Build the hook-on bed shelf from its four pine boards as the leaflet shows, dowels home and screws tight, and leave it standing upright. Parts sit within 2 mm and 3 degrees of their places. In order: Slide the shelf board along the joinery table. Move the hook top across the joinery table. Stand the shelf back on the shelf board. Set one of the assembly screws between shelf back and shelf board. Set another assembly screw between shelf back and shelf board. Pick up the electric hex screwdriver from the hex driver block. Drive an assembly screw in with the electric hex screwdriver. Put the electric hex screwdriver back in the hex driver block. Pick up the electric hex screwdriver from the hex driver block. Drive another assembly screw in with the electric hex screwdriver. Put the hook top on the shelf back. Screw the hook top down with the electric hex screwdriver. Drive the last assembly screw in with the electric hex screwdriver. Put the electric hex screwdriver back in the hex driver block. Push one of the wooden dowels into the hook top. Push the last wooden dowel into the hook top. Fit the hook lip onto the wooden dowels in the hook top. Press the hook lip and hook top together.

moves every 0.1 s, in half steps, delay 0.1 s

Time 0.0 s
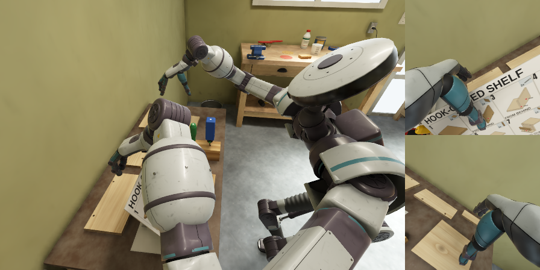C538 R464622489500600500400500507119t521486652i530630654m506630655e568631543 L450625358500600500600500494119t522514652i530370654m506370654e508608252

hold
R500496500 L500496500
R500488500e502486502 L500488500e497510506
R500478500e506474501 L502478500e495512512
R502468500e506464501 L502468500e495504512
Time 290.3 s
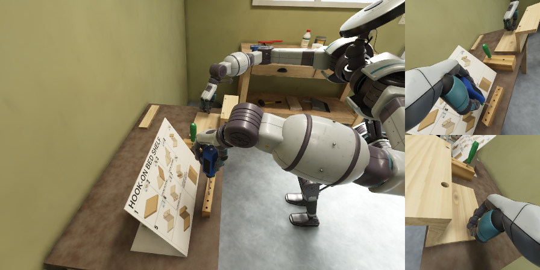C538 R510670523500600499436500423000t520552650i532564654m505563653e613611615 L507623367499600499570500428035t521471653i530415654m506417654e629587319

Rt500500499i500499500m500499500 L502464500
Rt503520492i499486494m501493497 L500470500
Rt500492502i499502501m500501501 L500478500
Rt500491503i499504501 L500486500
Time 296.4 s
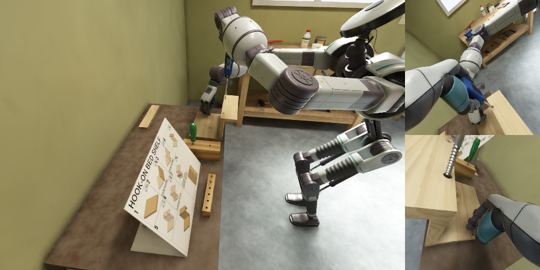C538 R510674523500600499436499423000t519559644i533559653m504561653e613612615 L535592512498600499475499403035t521471653i530415654m506416654e569571392

L496512500
L496512500
L496512500500500498500
hold
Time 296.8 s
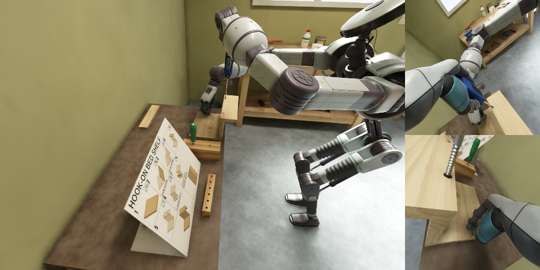C538 R510674523500600499436499423000t519559644i533559653m504561653e613612615 L535592512498600500476499403035t521471653i530415654m506417654e569571391

hold
Rm499505503
hold
L498500502
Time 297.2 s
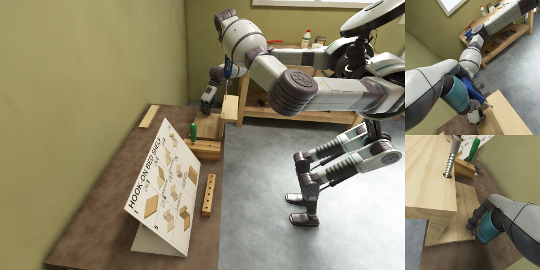C538 R510674523500600499436499423000t519559644i533559653m504561653e613612615 L535593512499600499476499403035t521471653i530415654m506417654e569572391

L498504500
L498506500
L496506500
L496508500
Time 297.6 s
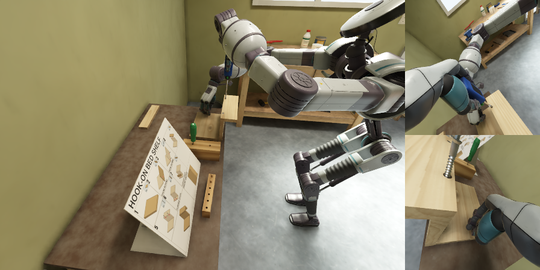C538 R510674523500600499436499423000t519559644i533559653m504561653e613612615 L535595512499600499476499403035t521471653i530415654m506417654e569573391

L496508500e500498498
L498506500e500498498
L498504502e500498498
L498508502e500500498
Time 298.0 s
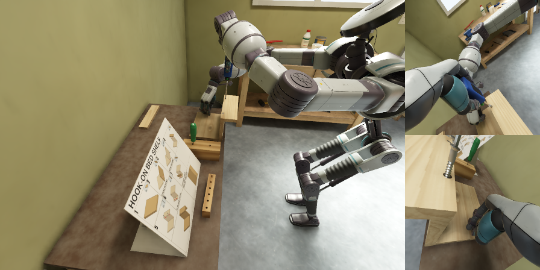C538 R510674523500600499436499423000t519559644i533559653m504561653e613612615 L535596512499600499475499403035t521471653i530415654m506417654e569573391

L496504500
L496506500t508454482m501514494
L496508500
hold
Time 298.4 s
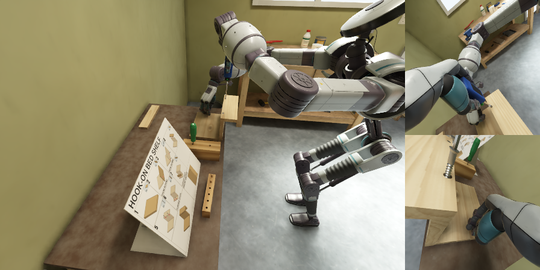C538 R510674523500600499436499423000t519559644i533559653m504561653e613612615 L535596512498600500476499403035t521471653i530415654m506417654e569573390

L496510500
L496512500
hold
L496512500
